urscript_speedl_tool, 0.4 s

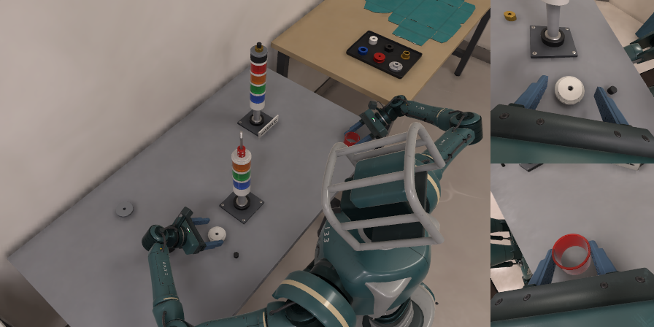R 401 1214 1049, -77 57 -28, -34 0 94, 55. L -102 1196 651, 71 57 41, 50 0 -86, 80. Base. Camera 1239, 0 79 61, 100 0 0

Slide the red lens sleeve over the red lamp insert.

speedl(in_tool([0.030, -0.003, -0.014, 0.00, 0.00, 0.00]), a=5) # right
rq_move(139) # right
speedl(in_tool([0.000, 0.000, 0.000, 0.00, 0.00, 0.00]), a=5) # left
rq_move(69) # left
set_base([0.000, 0.000, 0.000])
